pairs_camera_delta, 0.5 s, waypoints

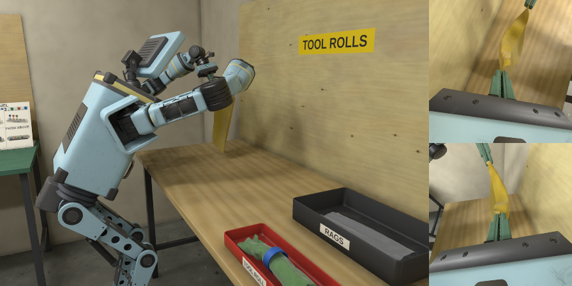R 86 -243 1631, -16 30 94, 92 -28 25, 2. L 3 -309 1818, 47 87 -18, -82 34 -47, 2. Base. Camera 501, -2 -97 -24

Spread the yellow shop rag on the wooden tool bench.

R: position x=+17 y=-7 z=-23 rotation rx=-3.5 ry=+4.2 rz=+5.3 grip=-2 | L: position x=+10 y=+7 z=+3 rotation rx=+4.0 ry=+10.9 rz=-3.5 grip=-2 | base forward=+0 left=+0 turn_left=+0.0
